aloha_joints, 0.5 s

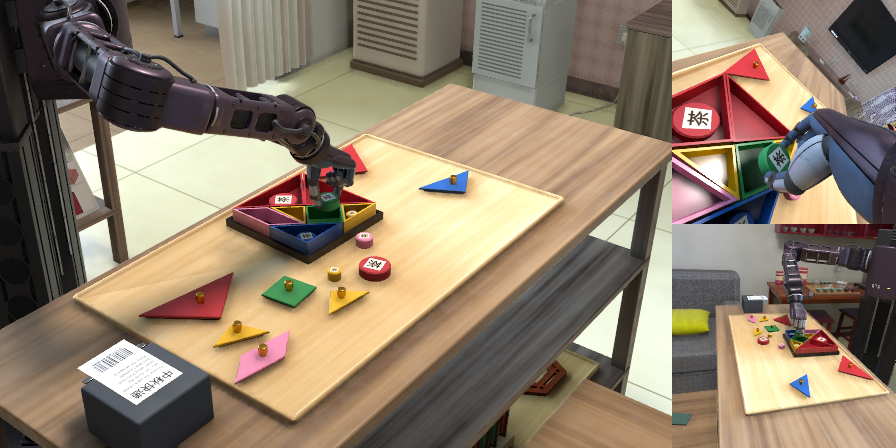R joints 101 66 -123 109 92 -30 -8, 470 -217 78, 0 0 -100, 68 73 0, 20, tips 13 16 104, 13 61 105, 5 37 56, -8 34 50, -18 34 45. Torso joints 617. Base. Camera 459 -1608 838, 1 86 -51, 100 -2 -1
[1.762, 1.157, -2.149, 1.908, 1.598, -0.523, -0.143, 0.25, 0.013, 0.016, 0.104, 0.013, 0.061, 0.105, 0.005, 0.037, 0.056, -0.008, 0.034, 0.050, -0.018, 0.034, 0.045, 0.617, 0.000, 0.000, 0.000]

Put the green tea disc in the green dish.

[1.721, 1.151, -2.150, 1.912, 1.569, -0.493, -0.136, 0.06, 0.013, 0.022, 0.103, 0.014, 0.055, 0.104, 0.005, 0.037, 0.056, -0.008, 0.034, 0.050, -0.018, 0.034, 0.045, 0.616, 0.000, 0.000, 0.000]
